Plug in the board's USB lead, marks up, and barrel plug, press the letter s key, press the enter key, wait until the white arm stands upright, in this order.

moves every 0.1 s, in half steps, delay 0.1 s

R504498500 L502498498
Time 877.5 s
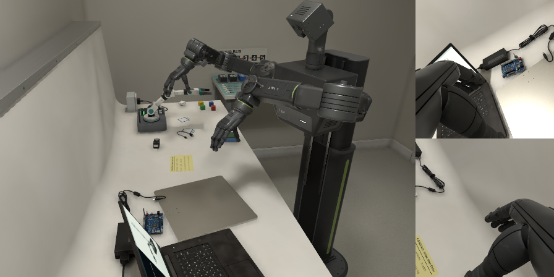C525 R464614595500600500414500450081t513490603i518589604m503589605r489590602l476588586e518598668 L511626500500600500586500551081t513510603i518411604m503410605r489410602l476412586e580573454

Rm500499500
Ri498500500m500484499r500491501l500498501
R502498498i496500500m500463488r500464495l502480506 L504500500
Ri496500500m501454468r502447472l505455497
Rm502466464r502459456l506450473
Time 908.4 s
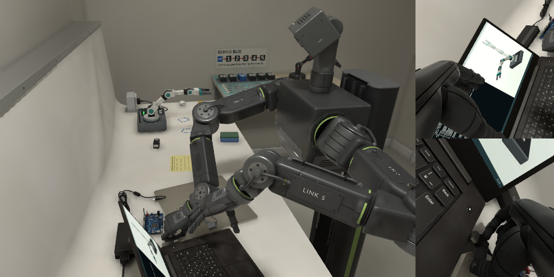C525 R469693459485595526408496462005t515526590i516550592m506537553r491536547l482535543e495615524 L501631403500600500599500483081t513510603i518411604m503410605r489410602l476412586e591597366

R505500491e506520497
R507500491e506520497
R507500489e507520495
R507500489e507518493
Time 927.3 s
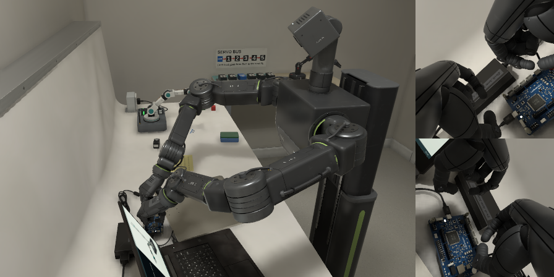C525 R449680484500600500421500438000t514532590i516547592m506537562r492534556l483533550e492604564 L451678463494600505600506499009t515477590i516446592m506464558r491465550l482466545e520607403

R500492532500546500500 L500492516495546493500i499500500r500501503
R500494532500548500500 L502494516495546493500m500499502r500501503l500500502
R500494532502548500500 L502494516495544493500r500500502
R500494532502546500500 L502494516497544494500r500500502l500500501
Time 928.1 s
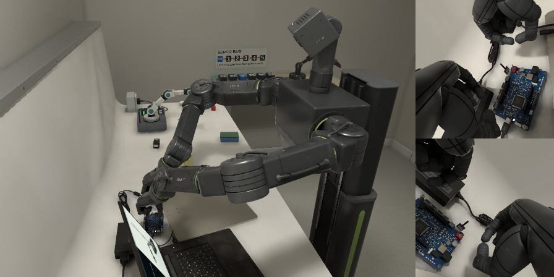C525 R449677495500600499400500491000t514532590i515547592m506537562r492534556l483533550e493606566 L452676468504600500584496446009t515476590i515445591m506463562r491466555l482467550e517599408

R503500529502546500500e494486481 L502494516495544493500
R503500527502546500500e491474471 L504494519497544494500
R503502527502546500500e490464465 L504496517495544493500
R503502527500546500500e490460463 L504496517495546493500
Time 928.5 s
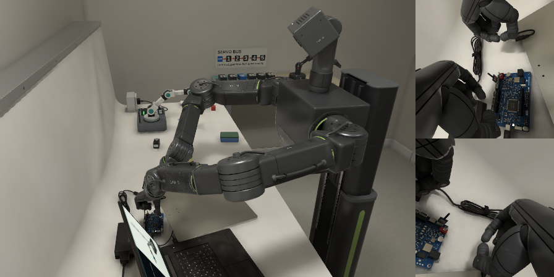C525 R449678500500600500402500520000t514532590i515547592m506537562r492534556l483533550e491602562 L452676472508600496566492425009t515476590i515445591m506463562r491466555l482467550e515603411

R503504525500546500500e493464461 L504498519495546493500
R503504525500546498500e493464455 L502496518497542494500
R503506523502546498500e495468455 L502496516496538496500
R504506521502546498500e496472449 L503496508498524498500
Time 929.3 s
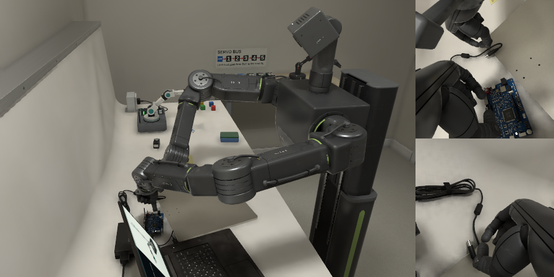C525 R449681509500600500429500570000t514532590i515547592m506537562r492534556l483533550e490592548 L452675475510599489536486408009t515476590i515445591m506463562r491466555l482467550e513608418

R504512515500548500500e499518474
R503514512502546500500e499526474
R503516510500546500500e499528474
R503518506500546500500e502526470
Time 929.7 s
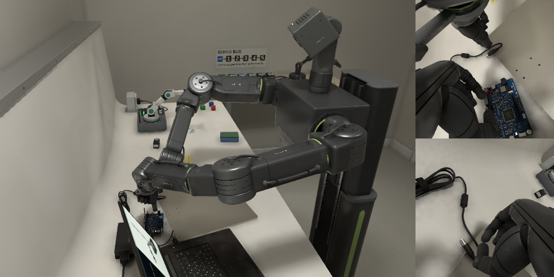C525 R450683511500600500452500588000t514532590i515547592m506537562r492534556l483533550e490595543 L452675475510599489536486408009t515476590i515445591m506463562r491466555l482467550e513608418

R503518506500546500500e502520462
R504516504500540500500e501518460
R502512502500532500500e504510466
R502506500500518500500
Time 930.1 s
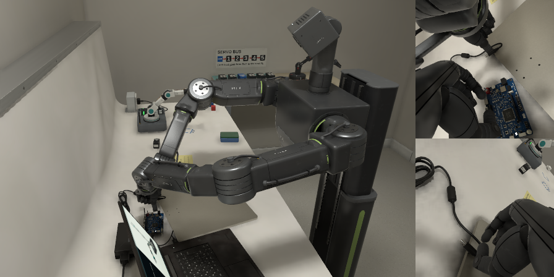C525 R450687512500600500477500597000t514532590i515547592m506537562r492534556l483533550e490597538 L452675475510599489536486408009t515476590i515445591m506463562r491466555l482467550e513608418

R502502500
hold
hold
hold
hold
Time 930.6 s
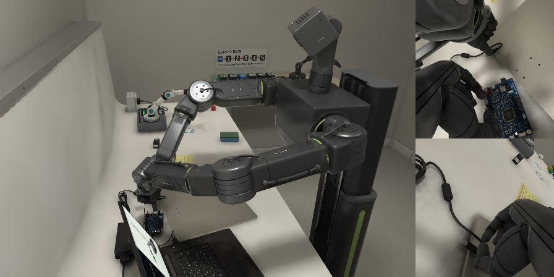C525 R450687512500600500482500598000t514532590i515547592m506537562r492534556l483533550e490598536 L452675475510599489536486408009t515476590i515445591m506463562r491466555l482467550e513608418

R502498502
R502498504
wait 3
R502500500500502500500
Lt511495502i499492504m499500504r500500501
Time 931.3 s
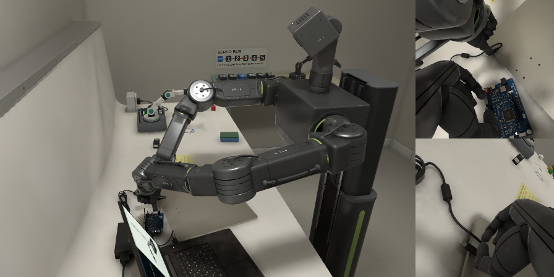C525 R450687512500600500482500598000t514532590i515547592m506537562r492534556l483533550e490598537 L452675475510599489536486408009t515476590i515445591m506463562r491466555l482467550e513608418

Lt529481499i500473508m498493525r500500514l501501505
R502498500 Lt538466490i503453502m497458542r497477541l497493526
Lt528455478i504450489m498420525r494434538l489464537
Lt506455471i507467485m500422498r494418511l482436518
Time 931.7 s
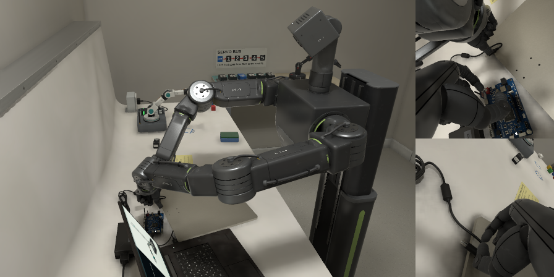C525 R450687512500600500483500599000t514532590i515547592m506537562r492534556l483533550e490598537 L452675475510599489536486408017t551452587i515406599m502439602r490457588l483465569e513608418

Lt492469479i506486491r497438485l485442497
Lt493485487i504494494r500480490l496470489
Lt494497499i499505505m500500499r500497498l501490491
Lt497511507i493530519m500535515r501521512l502502501
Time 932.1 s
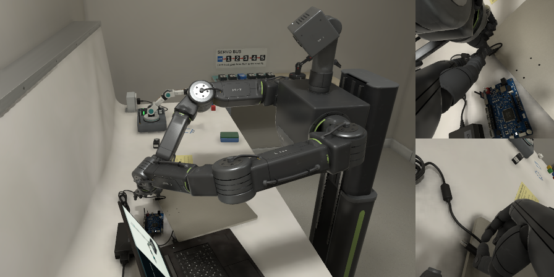C525 R450687512500600500483500599000t514532590i515547592m506537562r492534556l483533550e490598537 L452675475510599489536486408023t551415562i522383585m503376591r485384587l465403578e513608418

Lt491524512i492558522m500574502r503557509l505532511
Lt482534508i496565511m502577471r506576479l512561496
Lt475536498m502547461r505555458l513557472
Li500519497l503530466
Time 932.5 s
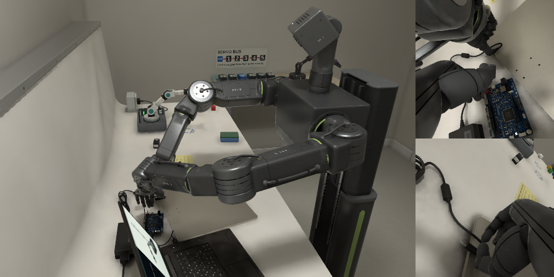C525 R450687512500600500483500599000t514532590i515547592m506537562r492534556l483533550e490598537 L452675475510599489536486408000t534442573i514446607m504458581r490457584l477451581e513608418

Lt489514497i500506499l504507480
Lt495505498i500504499m500500495r500501494l503500495
R502500500t500497500i499503500 Lt497503499i500502500m500500498r500500496l502500496
R504506500504498500500t500491500i499509500 Lt498502499i500502499m500500497
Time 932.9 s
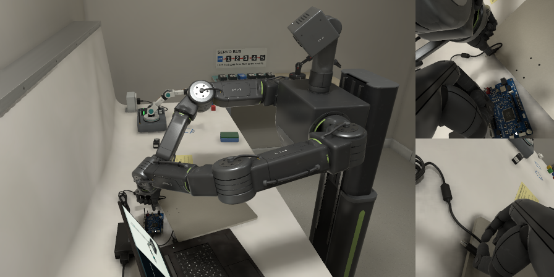C525 R450687512500600500483500599000t514532590i515547592m506537562r492534556l483533550e490598537 L452675475510599489536486408000t519461568i514458605m505463564r492467557l481468553e513608418

R504514502508496501500
R504520502508496503500 Li500501500
R504518500506498503500 Li500502500
R502512500 Li500501500
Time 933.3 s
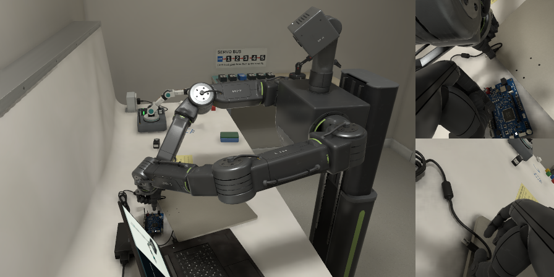C525 R450690513499600503481497598010t514523590i515556592m506537562r492534556l483533550e491601534 L452675475510599489536486408000t518463568i514459605m505464562r492466555l482468550e513608418

R504506500502500500500
hold
R502500500
hold
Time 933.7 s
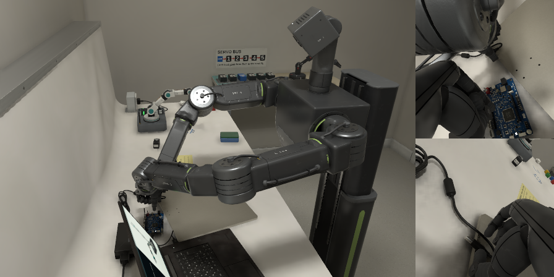C525 R450692513499600505481495598011t514523590i514556592m506537562r492534556l483533550e491602534 L452675475510599489536486408000t518463568i514460605m505464562r492466555l482468550e513608418

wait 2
L502518500
L504540498498502500500
L504562498
R502500502 L502570498
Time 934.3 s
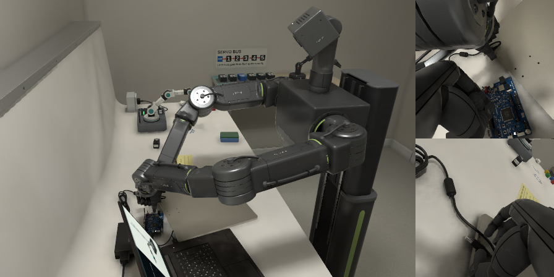C525 R450692512499600505481495598011t514523590i514556592m506537562r492534556l483533550e491602534 L452679475510599489535486408000t518463568i514460605m505464562r492466555l482468550e513612419

R502506502 L502560498
R504514502 L504544500
R504512500 L504528500
L504518500
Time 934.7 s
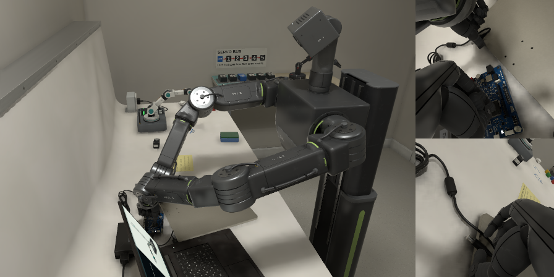C525 R450693513499600505481495598011t514523590i514556592m506537562r492534556l483533550e491603533 L452690475510599488535485407000t518463568i514460605m505464562r492466555l482468550e514618422

L504512500
Li500498501
hold
hold
